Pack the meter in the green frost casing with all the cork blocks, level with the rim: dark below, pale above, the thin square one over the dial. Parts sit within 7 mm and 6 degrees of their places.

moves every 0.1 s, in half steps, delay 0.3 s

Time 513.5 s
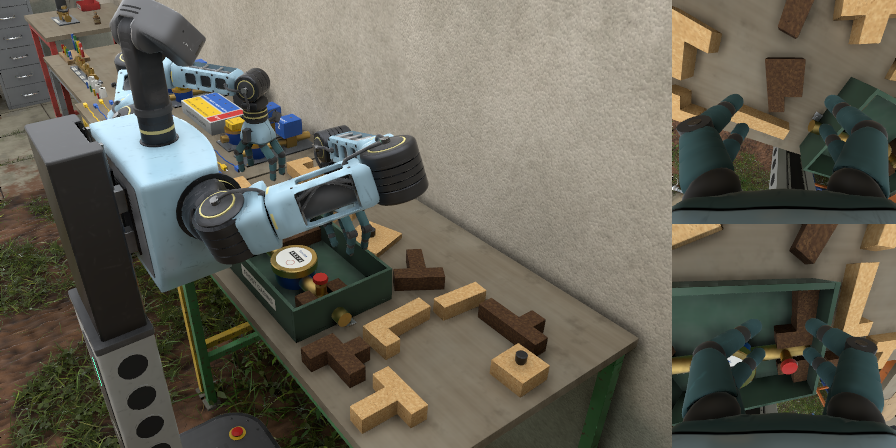C532 R503686523511598482553479418046t519469631i519531631m481531631r481469631e521613463 L450678600500600500584500445083t519549631i519450631m481450632r481550631e376619619

R536486404506500505500t500488498 L610556600502536497500t500495500i500505500m500504500r500495500
R536486404506500505500 L610556600502536497500t500496500i500505500m500505500r500495500e620514491
R536486404506500505500t500498499 L605554596502534497500i500504499m500504499r500496499e621522484
R537486402506500505500 L588544580502528497500t500490498i500516497m500516497r500484497
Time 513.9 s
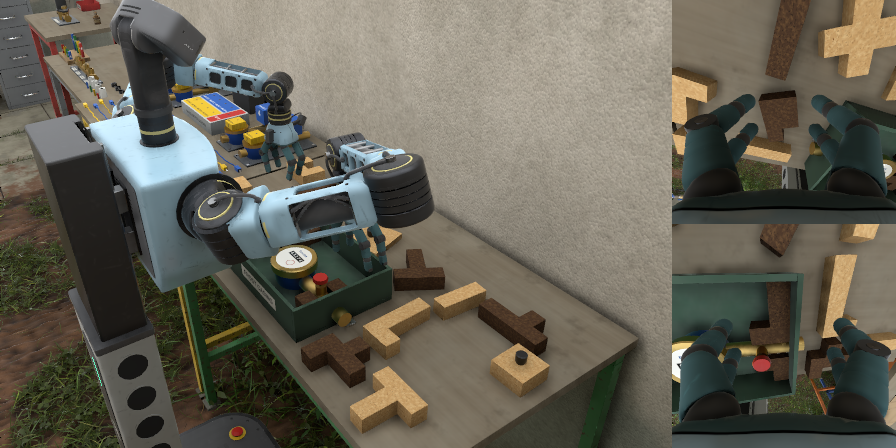C532 R510684508508599488554486417112t519434630i519565630m481566630r481434630e520614438 L466687615499600499573500432054t519535631i519465631m481464632r481535631e394617620

R537486402506500505500i500501500 L566532558504522495500t500496499i500505499m500506499r500495499
R534486403506500505500 L540520536504514495500t500501500i500498501m500499500r500502501
R534486403506500505500 L521510521502508497500
R534484403506500505500 L510504510
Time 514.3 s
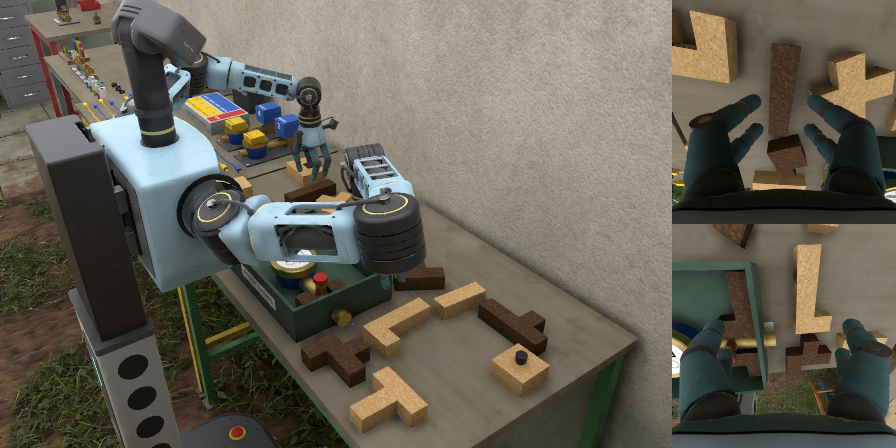C532 R515682494505600492554490417112t519431629i519568629m481569629r481431629e515618423 L481695629498600499560500420044t519530631i519471631m481470631r481530630e409620618

R536484404505500504500
R535486408505500504500 Li500499500r500501500
R532488419505500504500
R520492445
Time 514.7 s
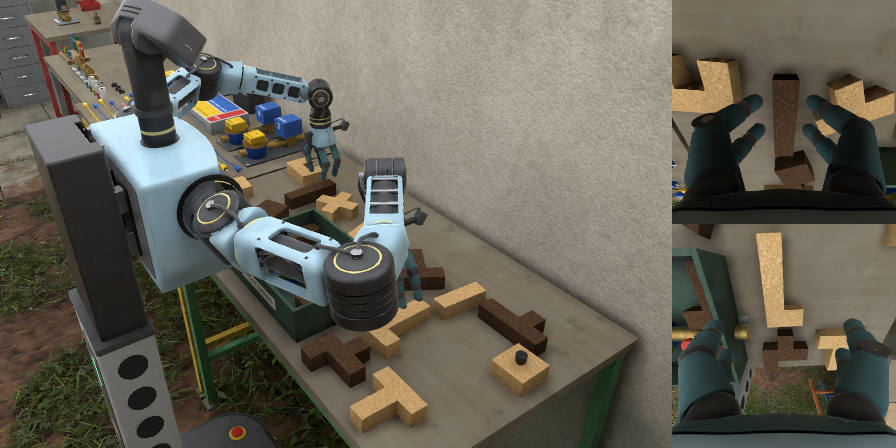C532 R521680478502600497555496416112t519431629i519569629m481569629r481431629e504627405 L487698634500600499555500417045t519531631i519470631m481470631r481530631e415623617

R510496470
hold
hold
hold
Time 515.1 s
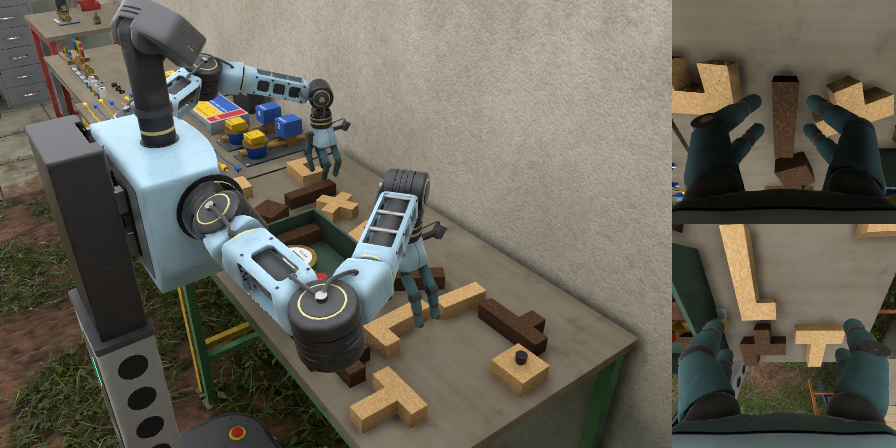C532 R527678465500600501555501416112t519431629i519569629m481569629r481431629e493634397 L487698634500600500555500417046t519531631i519469631m481469631r481531631e415623617

hold
hold
hold
R497498500
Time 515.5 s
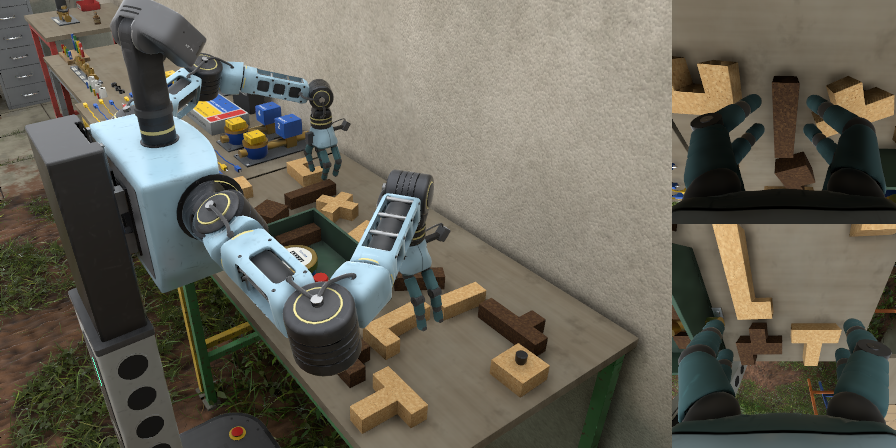C532 R527678464500600500555500416112t519431629i519569629m481569629r481431629e493634396 L487698634500600500555500417046t519531631i519469631m481469631r481531631e415623617

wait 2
R497498500 L498524499500502500500
L501548498
L501560498
L500556500
L497536500
hold
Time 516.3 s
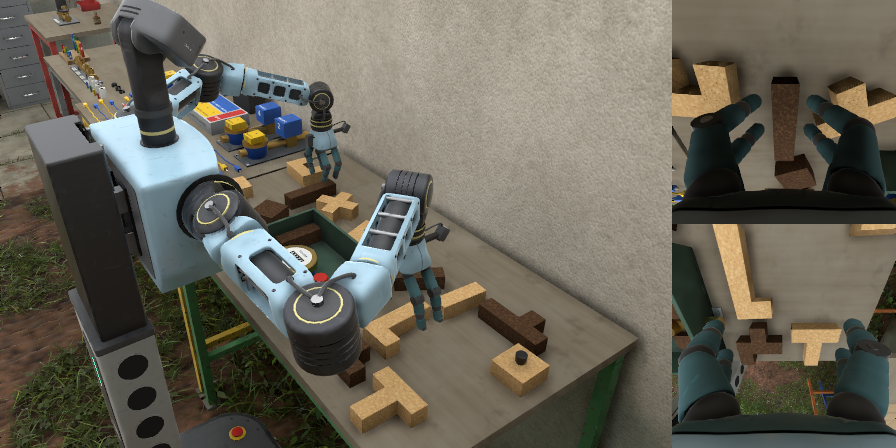C532 R527678464500600500555500416112t519431629i519569629m481569629r481431629e493634396 L488702634500600500554500416046t519531631i519469631m481469631r481531631e417626616

hold
hold
hold
Lt500495500i500505500m500505500r500495500
